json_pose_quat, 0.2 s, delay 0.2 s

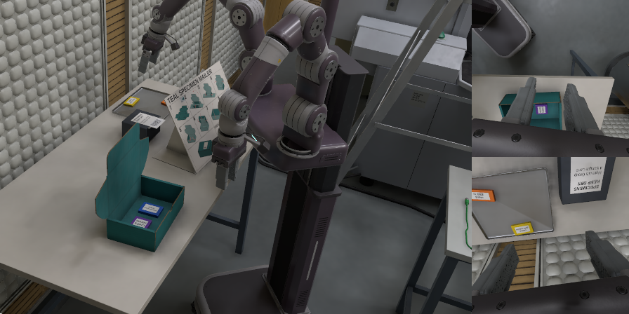R 367 -535 262, 21 -14 -97, 57 82 0, 94. L 328 307 313, -1 0 -100, 76 65 -1, 40. Base. Camera 757 1329 1125, -33 -76 -55, -94 33 11
{"right": {"position": [0.367, -0.535, 0.262], "rotation": [0.121, 0.298, 0.946, -0.036], "gripper": 0.094}, "left": {"position": [0.328, 0.307, 0.313], "rotation": [0.005, -0.418, -0.909, 0.004], "gripper": 0.040}, "base": [0.000, 0.000, 0.000]}

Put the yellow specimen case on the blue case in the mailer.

{"right": {"position": [0.374, -0.631, 0.172], "rotation": [0.134, 0.298, 0.944, -0.045]}}
